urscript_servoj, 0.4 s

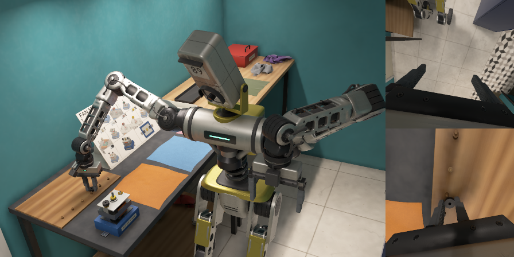R joints 30 114 -72 106 -77 48 -30, 215 -557 26, 0 0 -100, 36 -93 0, 24. L joints -16 134 36 107 134 -89 37, 364 270 335, 0 0 -100, 0 100 0, 110. Torso joints 428. Base. Camera 1119 473 970, -76 -44 -47, -46 88 -7
servoj([0.5268, 1.9854, -1.2546, 1.8477, -1.3428, 0.8402, -0.5239]) # right
rq_move(199) # right
servoj([-0.2747, 2.3326, 0.6246, 1.8632, 2.3319, -1.5577, 0.6380]) # left
rq_move(0) # left
set_torso([0.428])
set_base([0.000, 0.000, 0.0000])

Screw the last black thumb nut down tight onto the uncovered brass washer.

servoj([0.5320, 2.0017, -1.2448, 1.8570, -1.3327, 0.8543, -0.5287]) # right
rq_move(218) # right
servoj([-0.2739, 2.3313, 0.6241, 1.8638, 2.3314, -1.5579, 0.6378]) # left
